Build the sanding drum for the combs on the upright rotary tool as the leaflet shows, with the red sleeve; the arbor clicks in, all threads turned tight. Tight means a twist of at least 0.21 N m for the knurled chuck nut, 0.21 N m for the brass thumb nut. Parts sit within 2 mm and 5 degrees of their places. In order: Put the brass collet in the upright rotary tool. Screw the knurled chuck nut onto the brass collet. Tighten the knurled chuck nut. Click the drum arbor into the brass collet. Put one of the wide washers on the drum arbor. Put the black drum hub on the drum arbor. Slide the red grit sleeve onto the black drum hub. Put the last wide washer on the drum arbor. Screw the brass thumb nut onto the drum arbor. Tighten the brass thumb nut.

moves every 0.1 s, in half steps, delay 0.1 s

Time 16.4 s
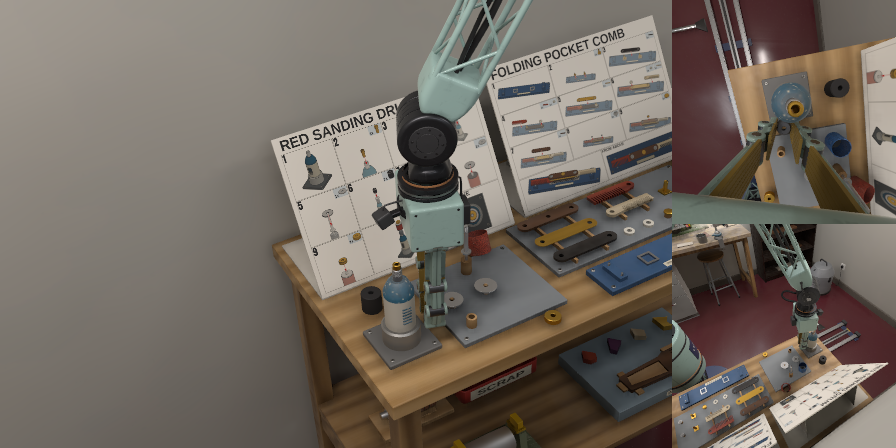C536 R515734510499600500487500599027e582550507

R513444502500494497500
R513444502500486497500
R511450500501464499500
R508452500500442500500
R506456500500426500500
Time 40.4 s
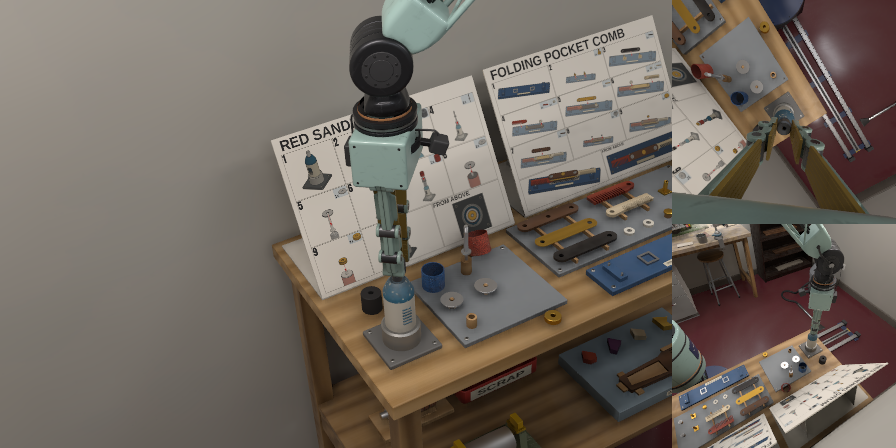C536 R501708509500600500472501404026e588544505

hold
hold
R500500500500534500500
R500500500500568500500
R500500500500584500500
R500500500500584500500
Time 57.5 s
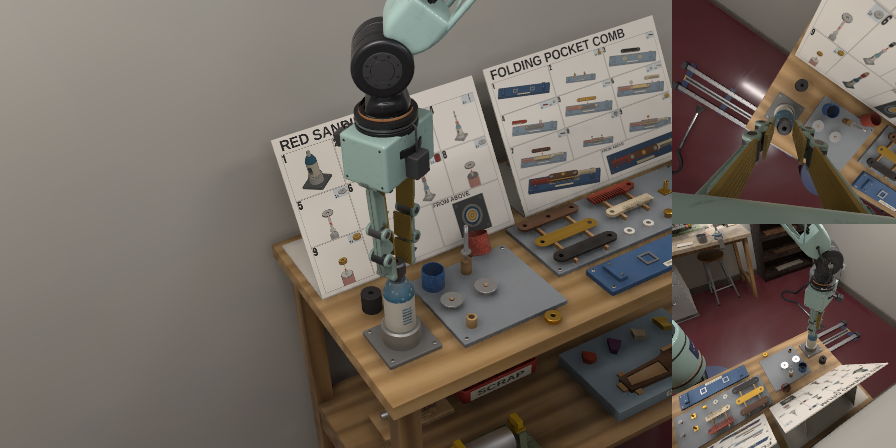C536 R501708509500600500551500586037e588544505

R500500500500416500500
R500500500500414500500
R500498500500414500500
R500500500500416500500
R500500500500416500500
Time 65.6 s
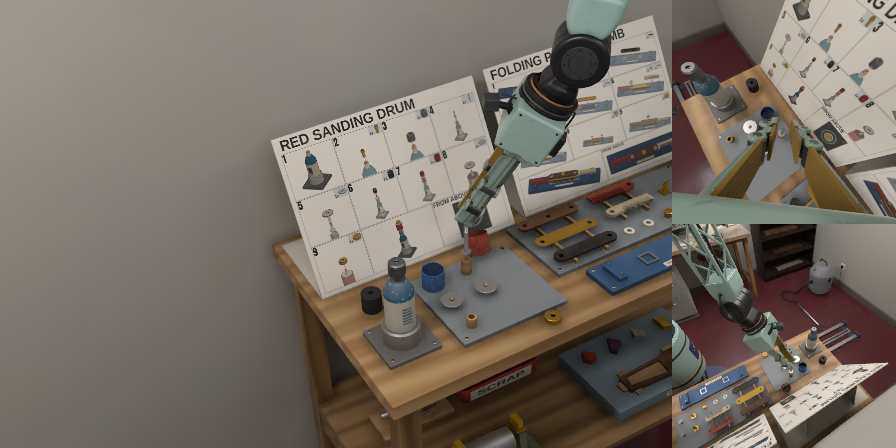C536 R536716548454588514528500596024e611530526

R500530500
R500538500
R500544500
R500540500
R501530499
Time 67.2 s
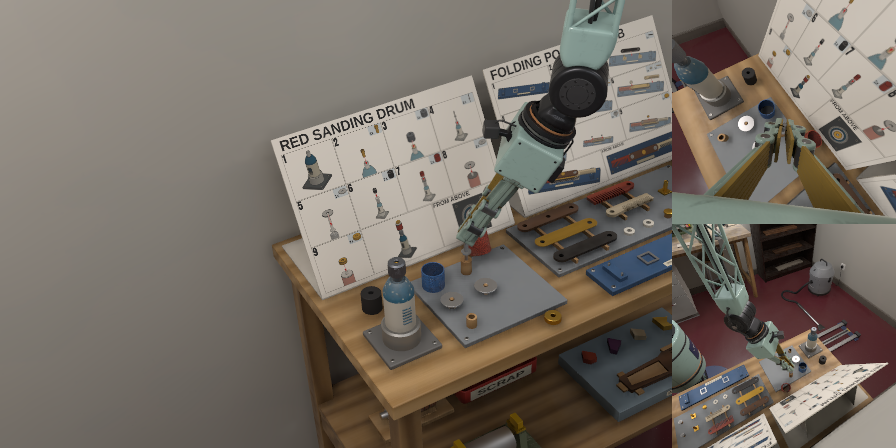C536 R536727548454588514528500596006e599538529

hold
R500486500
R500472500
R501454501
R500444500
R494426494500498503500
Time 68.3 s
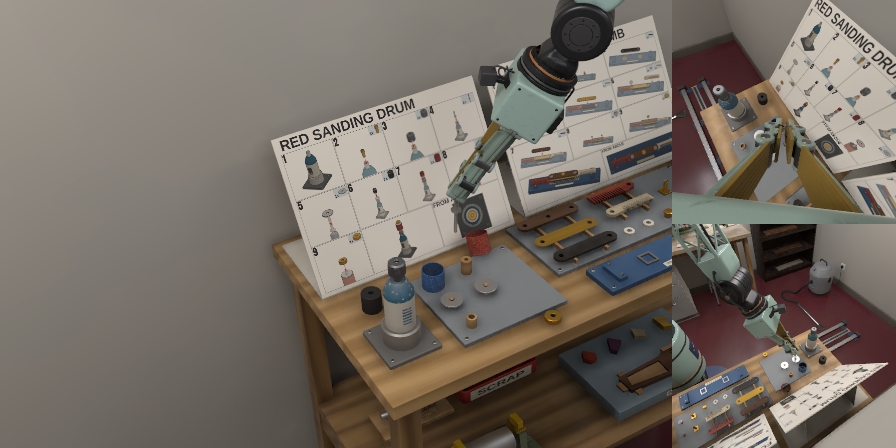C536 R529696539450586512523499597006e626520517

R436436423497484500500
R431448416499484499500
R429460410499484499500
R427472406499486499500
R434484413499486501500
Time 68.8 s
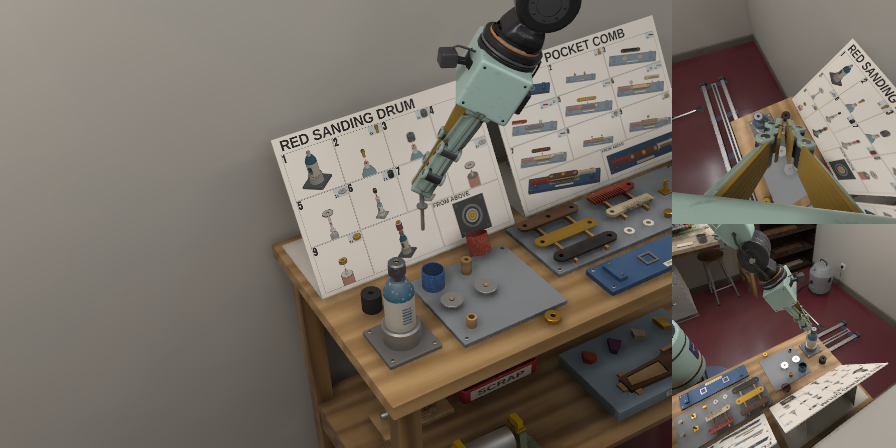C536 R512683520452587506510499599006e628518508

R447496426499488501500
R464506446497492500500
R480508466497496500500
R492508486
R497504494499498501500
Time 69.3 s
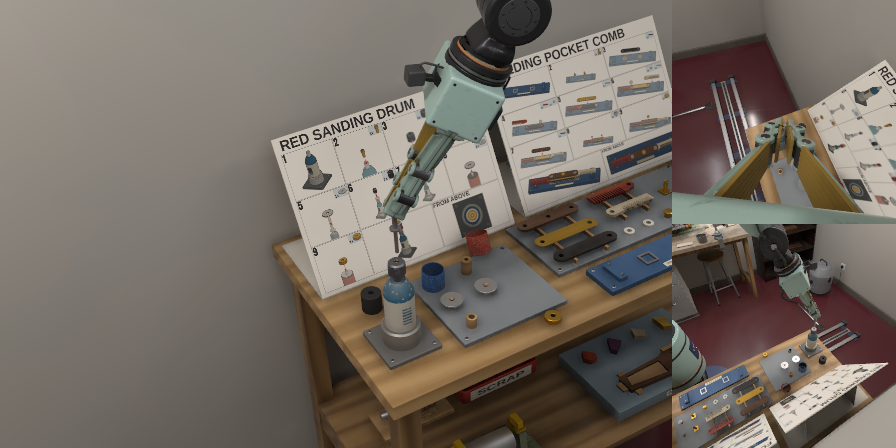C536 R503683509452588502504500600006e623521504

hold
hold
hold
hold
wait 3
R500502500
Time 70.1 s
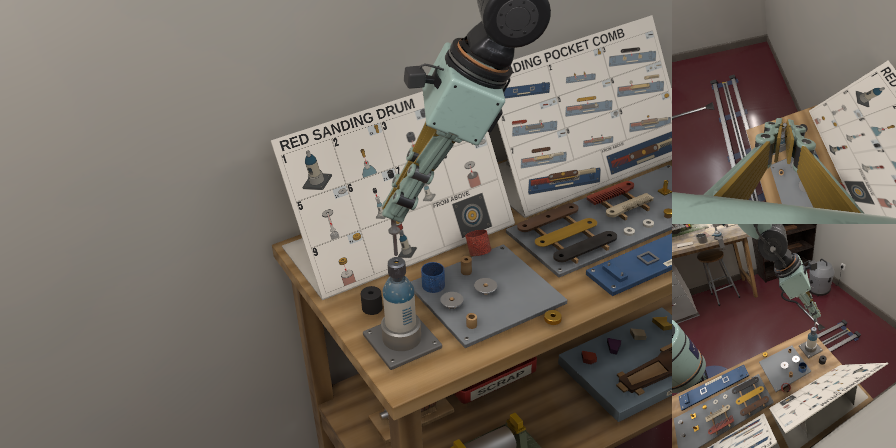C536 R503683509452588502504500600006e622521504

R500508500
R500510500
R501512501
R503510500
R500510500
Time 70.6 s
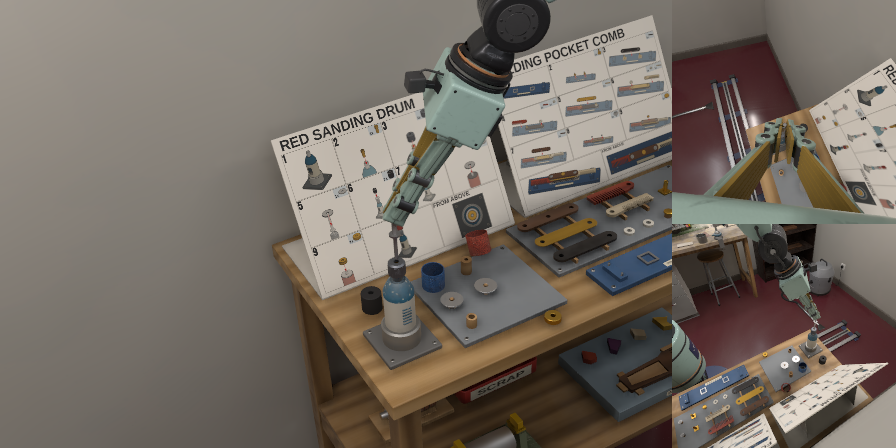C536 R504686509452588502504500600006e621522504

R500510500
R500510500
R500512500
R500512500
R500512500
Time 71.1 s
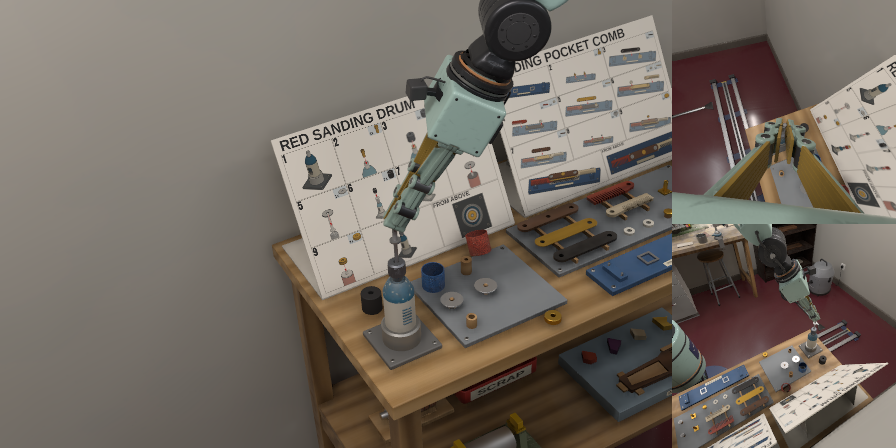C536 R503689509452588502504500600006e619523504

R500510500
R500510500
R500510500
R500510500
R501510501
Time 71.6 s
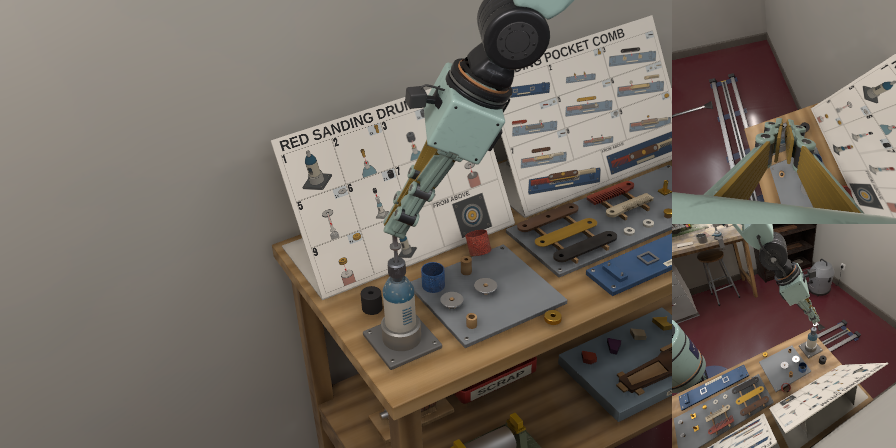C536 R503691509452588502504500600006e617524504

R501510501
R500512500
R500512500
R500512500
R501508501
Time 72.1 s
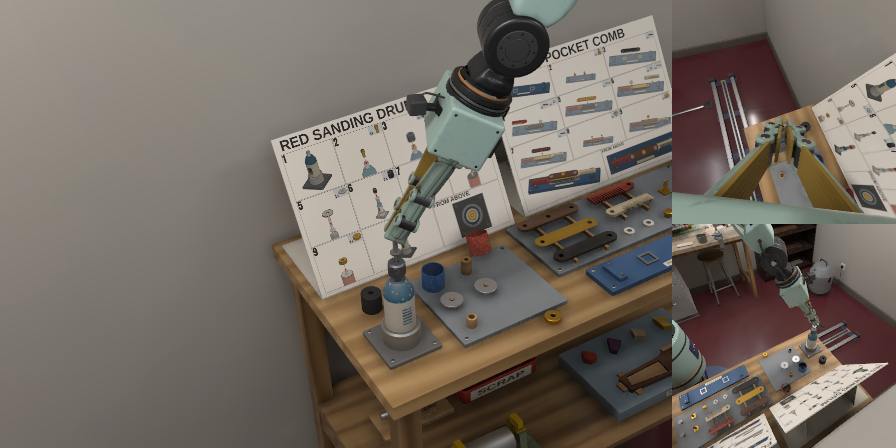C536 R503694509452588502504500600006e614525504

hold
hold
hold
R500506500
R500508500
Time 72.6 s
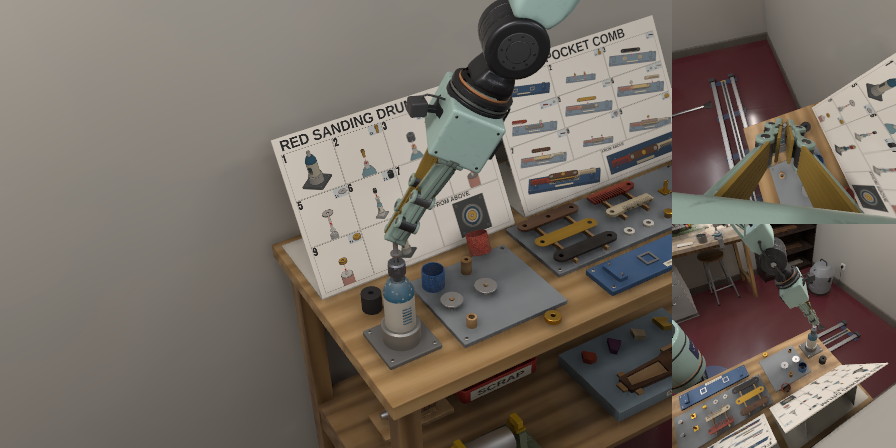C536 R503694509452588502504500600006e614525504

R500512500
R500516500
R500518500
R501520501
hold
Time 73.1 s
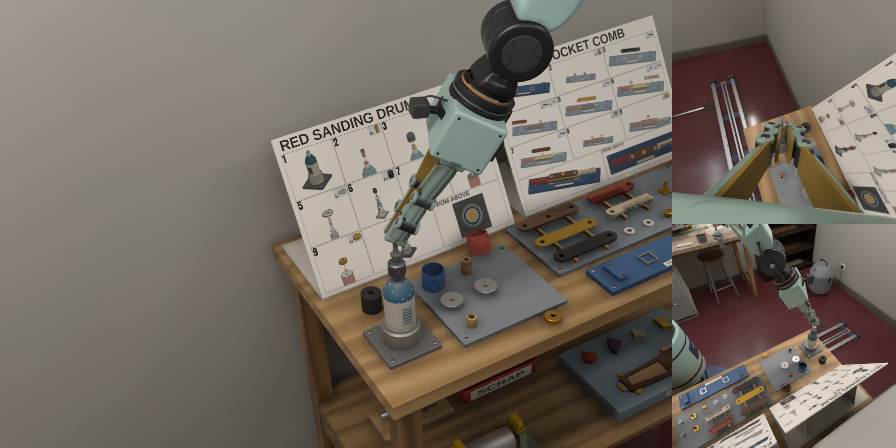C536 R503695509451587502504500600006e614526504

hold
R500514500
R500510500
R500508500
R501504501
hold
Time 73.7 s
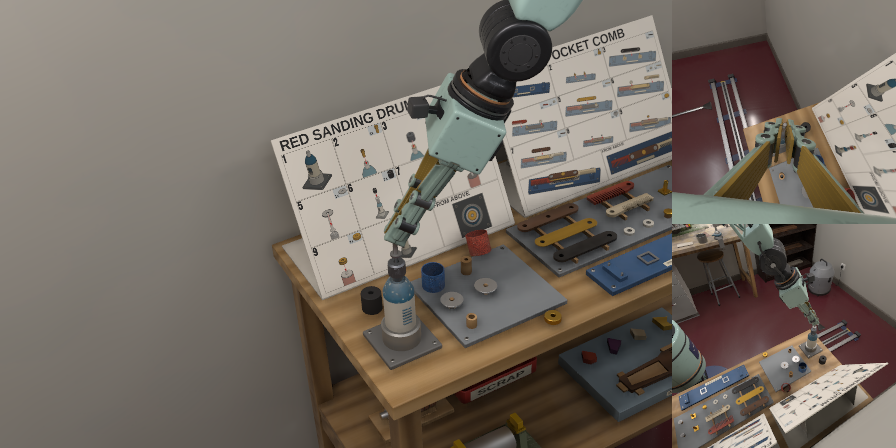C536 R503695509451587502504500600006e614525504

hold
R501502501
R501500501
R501498501
hold
hold
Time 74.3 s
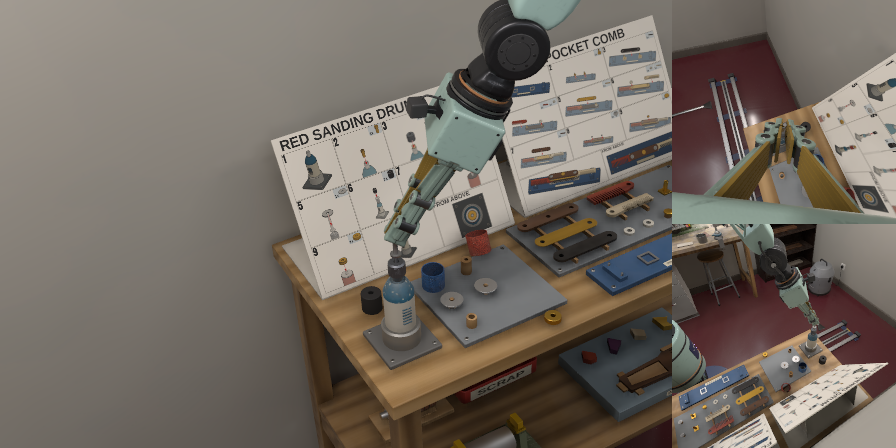C536 R503695509452588502504500600006e614525504

R501500501500500500518
hold
hold
R500500500
hold
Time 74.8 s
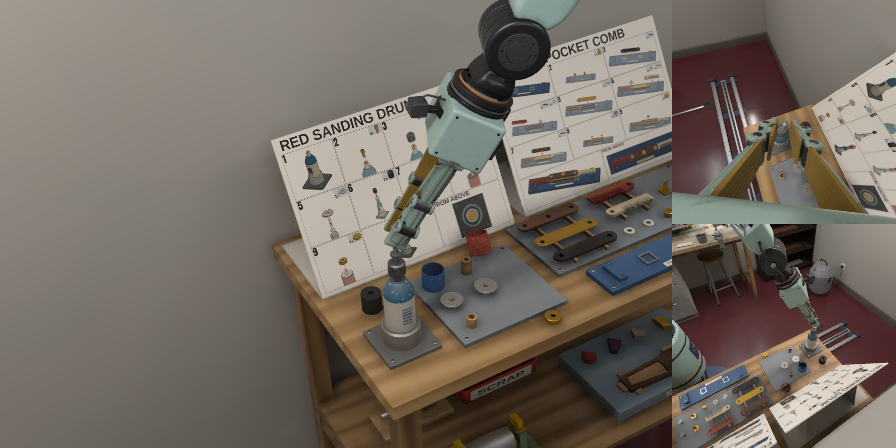C536 R504695509452588502504500600025e614525504

hold
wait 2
R511496500
R527490502
R556486509500502503500
R578492519500504503500
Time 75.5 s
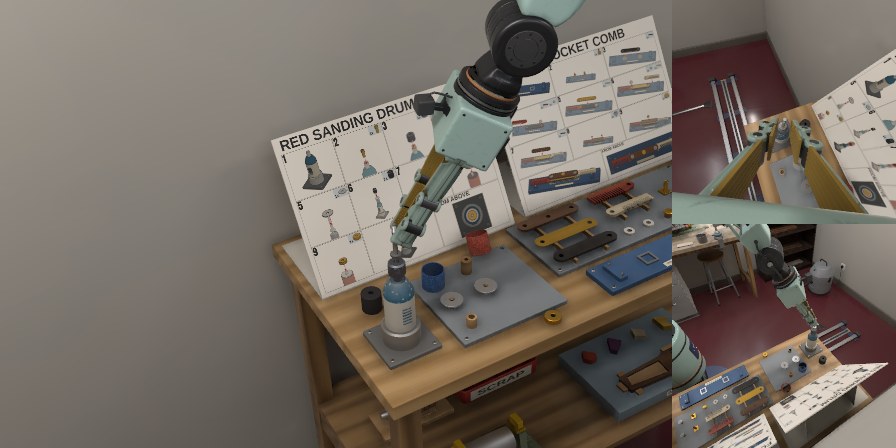C536 R509693510451587502504500600025e619523505

R592510533499506501500
R590530546499508499528
R582554557499510496500
R572568561500512494500
R560582561501512493500
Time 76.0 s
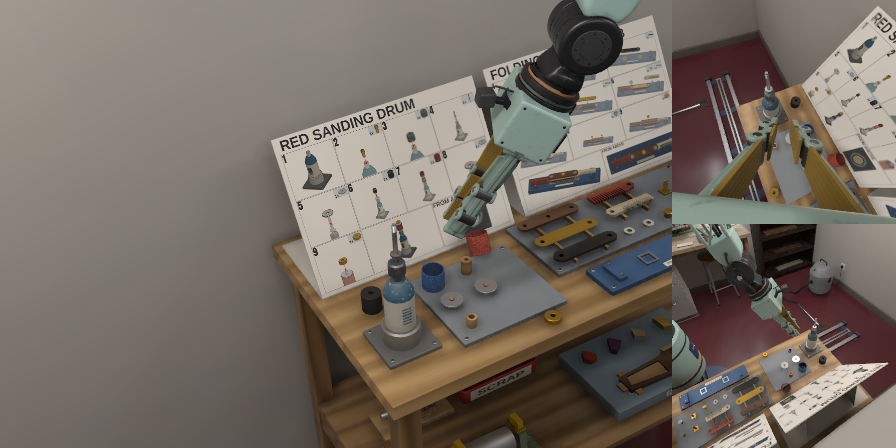C536 R531702521451587505512501599036e622522511

R550590560501512493500
R541596553501510493500
R532598544502510490500
R522588531502508490500
R514574520501506493500
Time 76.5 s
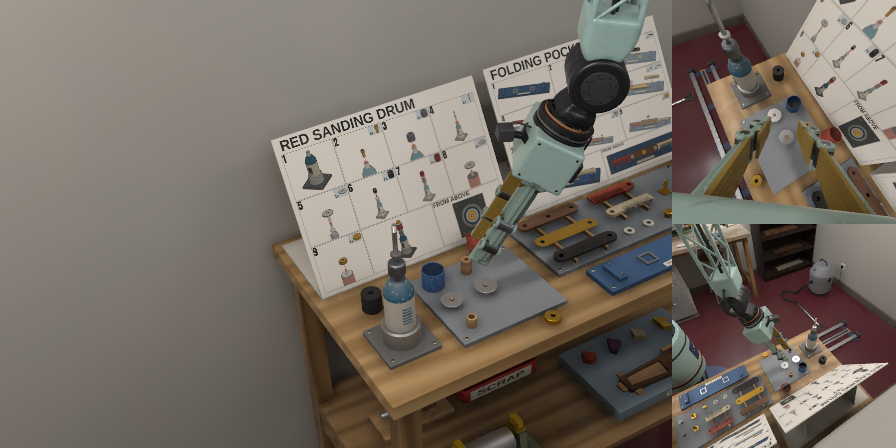C536 R540725533456589508520501598053e603534521

R507554510501502493500
R503534503
R500514500
hold
R500500500
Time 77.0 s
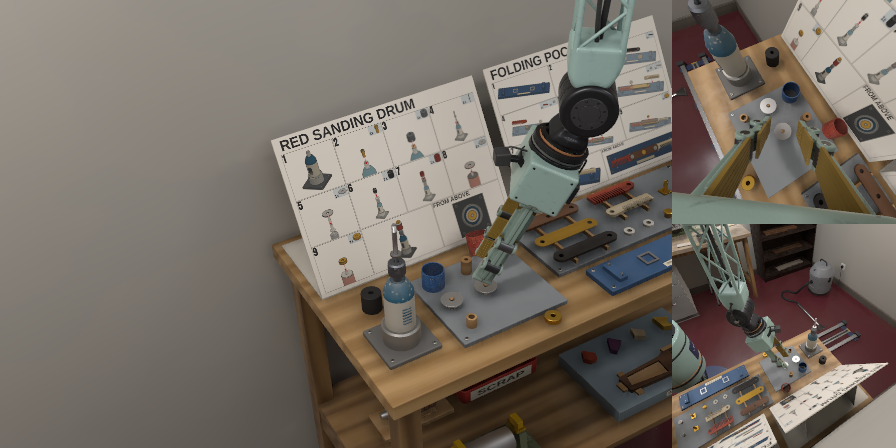C536 R541734534459591509521500598053e595540523

hold
hold
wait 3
R500512500
R500524500
R500538500
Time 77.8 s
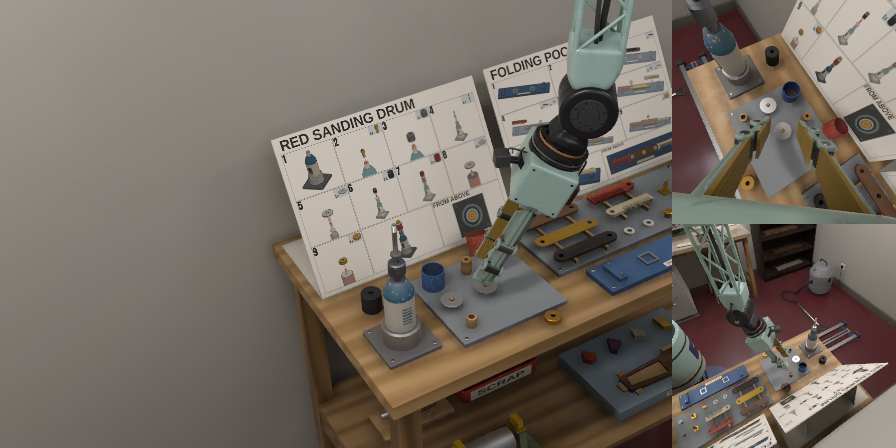C536 R541736534459591509521500598053e593542523

R503542500
R500538500
R500526500
R501512499
hold
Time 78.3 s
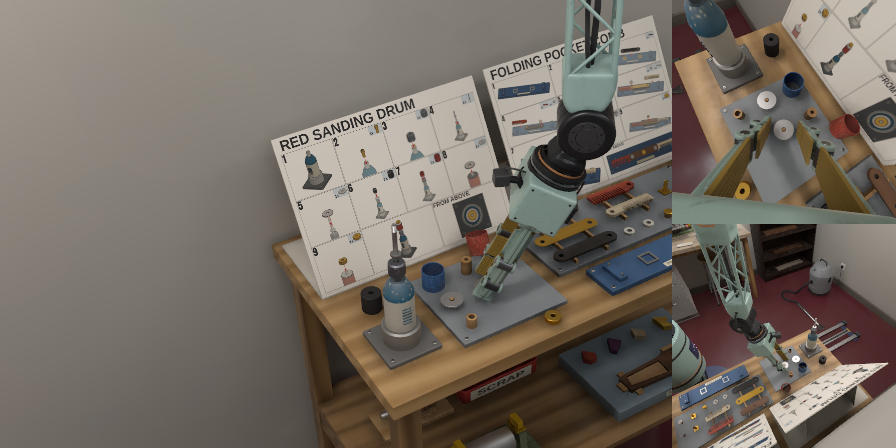C536 R541744534459591509521500598053e585549525

hold
R500500500500500500482
hold
hold
hold
hold
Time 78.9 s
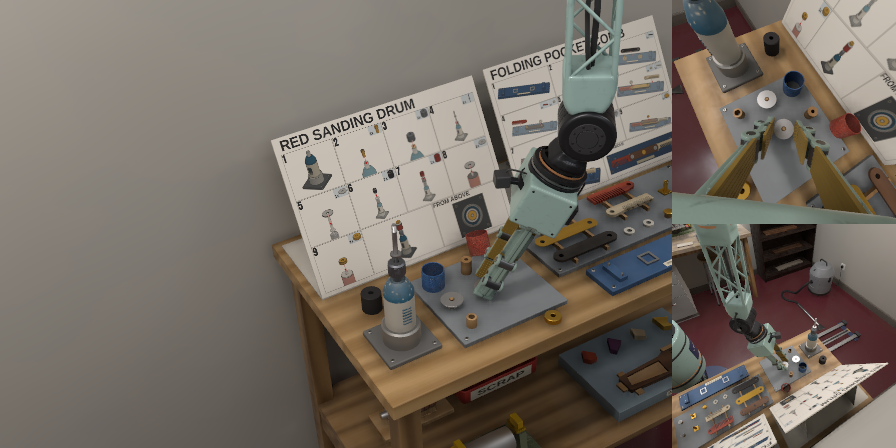C536 R541744534459591509521500598039e585549525

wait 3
R500486500
R497466500
R496436499500500503500
R490416493501500504500
R482398487501498504500
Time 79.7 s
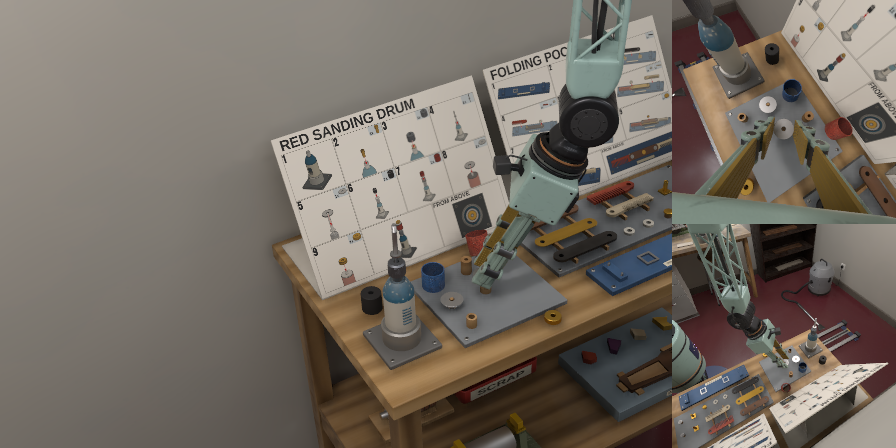C536 R540732534457590509521500598039e595540522

R470392481501496504500
R461392477500494503500
R451396470499492501500
R445400464500492500500
R440406461500492500500
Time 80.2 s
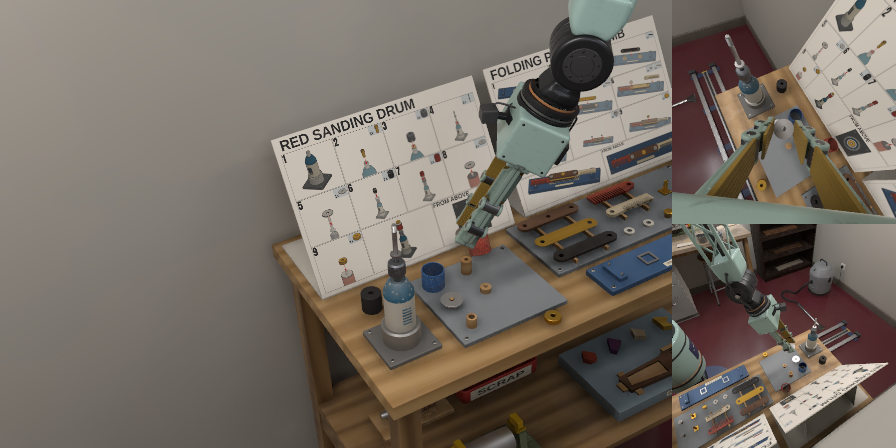C536 R530705527456589507516500599039e618523513

R432412457499492501500
R425418453499490501500
R421424443500490500500
R418434443500490500500
R425456450499492501500
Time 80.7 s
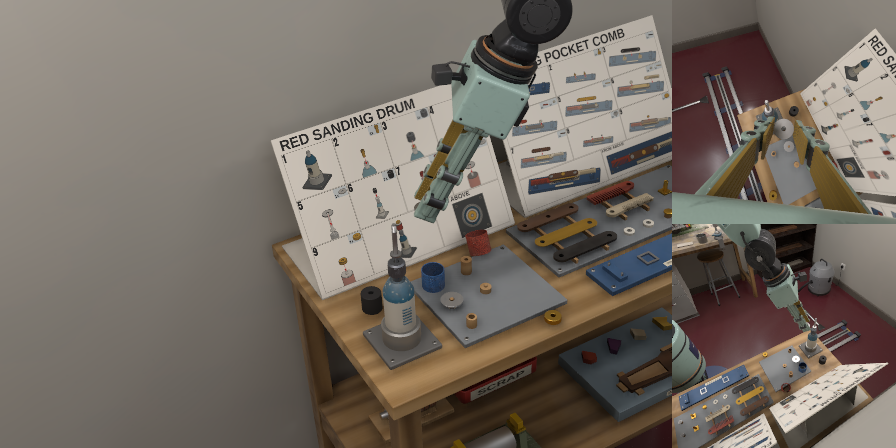C536 R512685516457590504508499600039e626520506

R435478454497492503500
R459504470499494501500
R479516484497496500500
R494514494
R501506499499500501500
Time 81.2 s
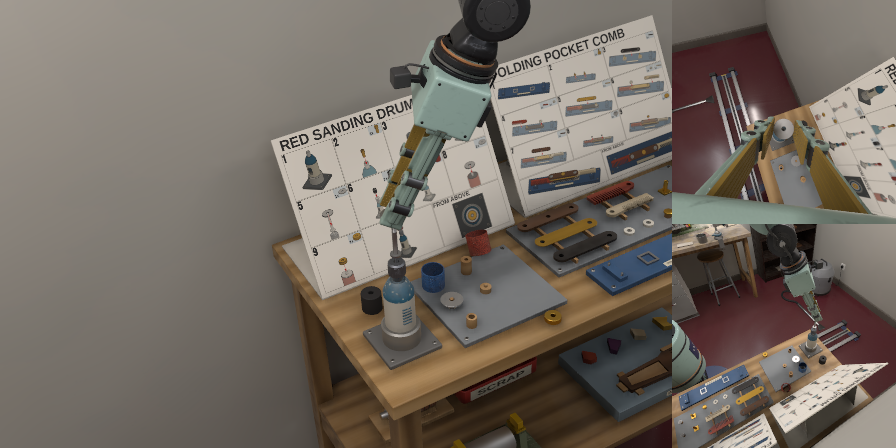C536 R502684509458591502504500600039e620522504

hold
hold
R499500501
hold
hold
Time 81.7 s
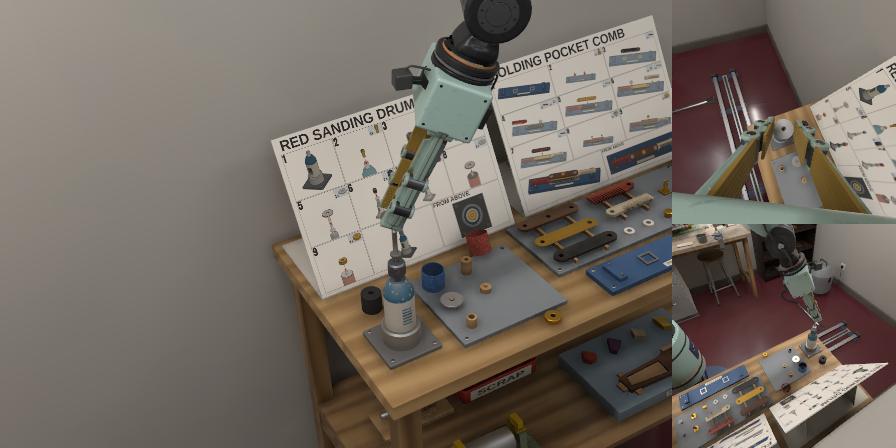C536 R502684509458591502504500600039e620522504

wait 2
R500504500
R500510500
R500512500
R500512500
R501512499
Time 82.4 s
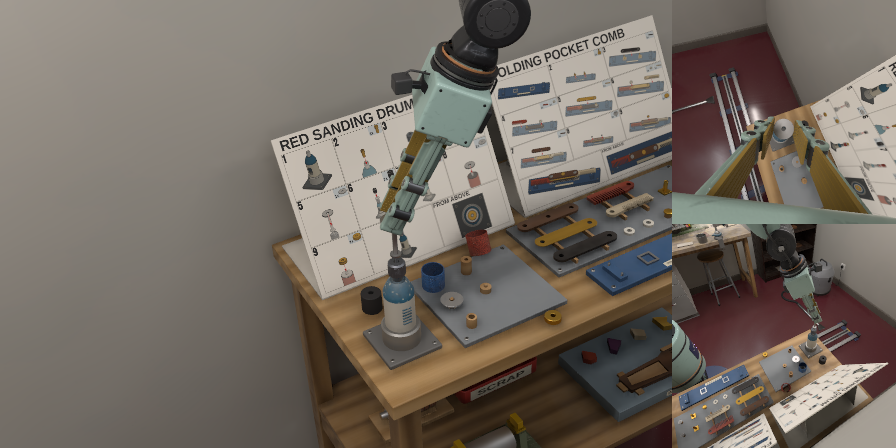C536 R502686509458591502504500600039e618523504

R500512500
R500512500
R500510500
R500512500
R500512500
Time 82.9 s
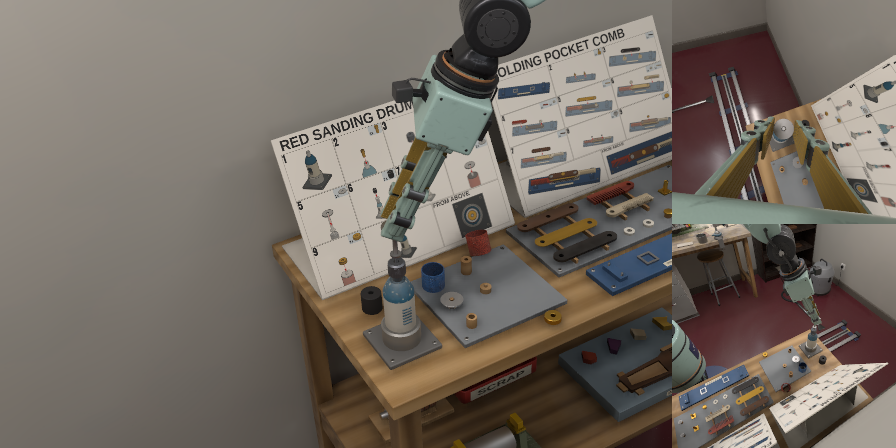C536 R502689509458591502504500600039e616524504

R500512500
R500512500
R501512499
R500512500
R500512500
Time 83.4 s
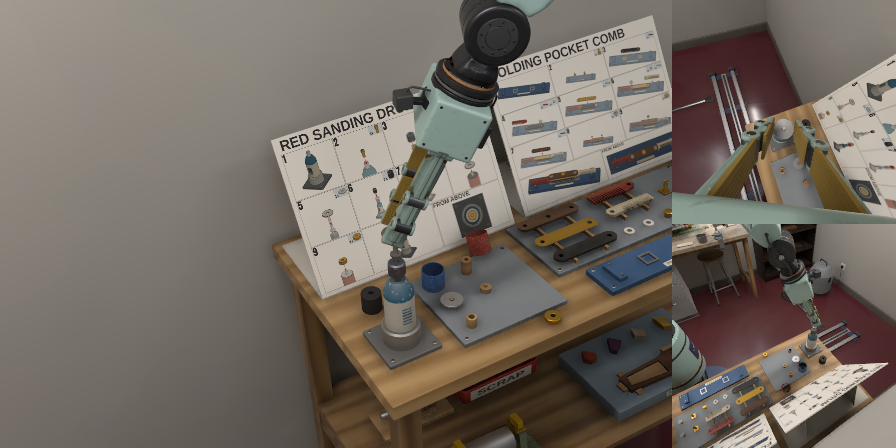C536 R502693509458591502504500600039e614525504

R501512501
R500512500
R500512500
R500512500
R500512500
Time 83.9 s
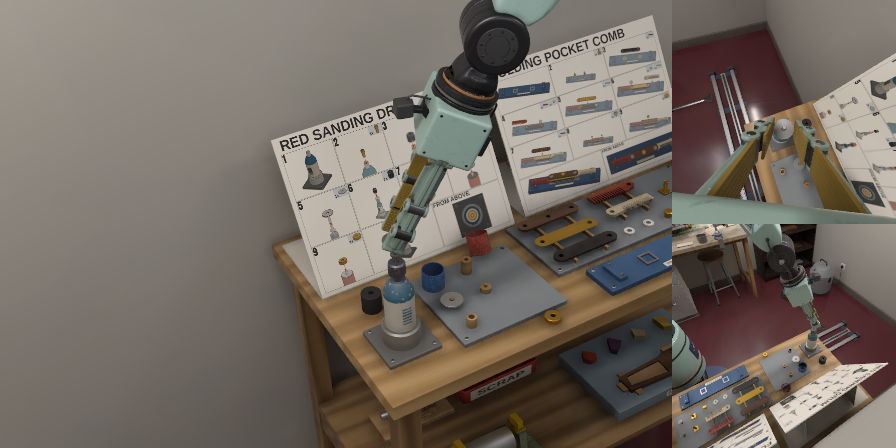C536 R502696509458591502504500600039e612527504

R500510500
R500512500
R500512500
R500512500
R500512500
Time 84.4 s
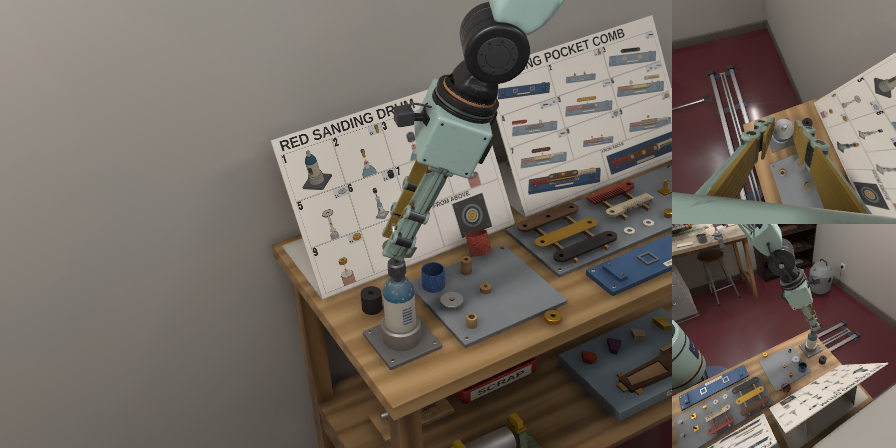C536 R502699509458591502504500600039e610528505

R500512500
R500512500
R500510500
R500506500
hold
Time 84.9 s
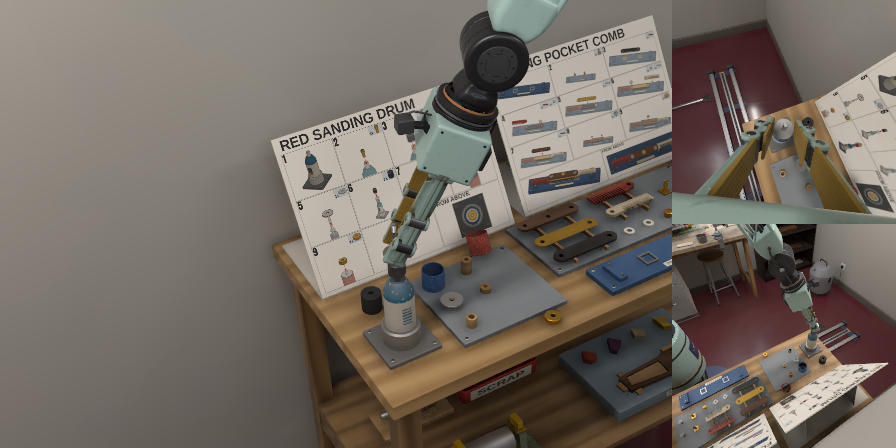C536 R502701509458591502504500600039e608529505

hold
R500502500500500500513
hold
hold
hold
hold
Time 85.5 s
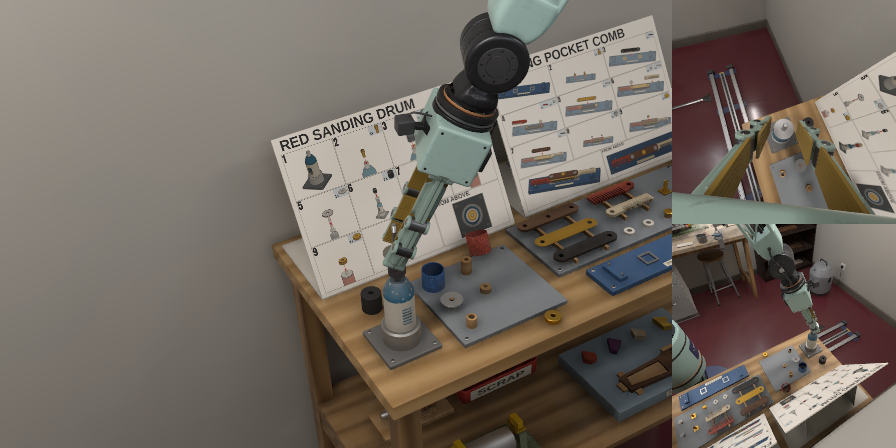C536 R502702509458591502504500600052e608529505

hold
R500486500501500501500
R500468500501498504500
R501442501503496509500
R499424504503496514500
R496404507504494518500
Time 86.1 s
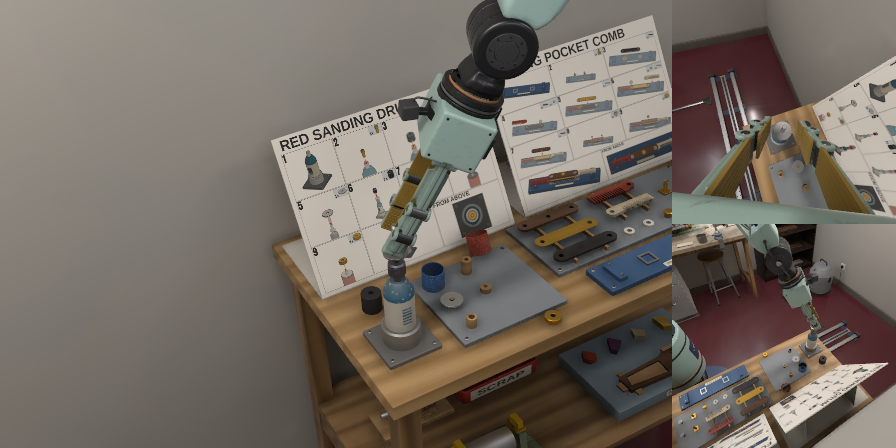C536 R502691509452588502502499600052e616524504

R496394513507494521500
R491390523508494523500
R486400531507494521500
R476440552508496517500
R468490570506498511500
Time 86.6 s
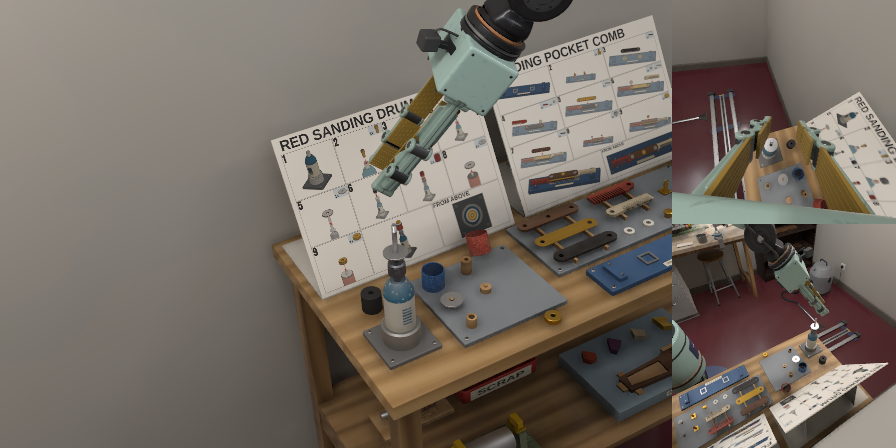C536 R500666516437578505498492600052e634516506

R470550569504498504500
R478586555501494499500
R484604544501492496500
R487610535500492494500
R491612523499490493500
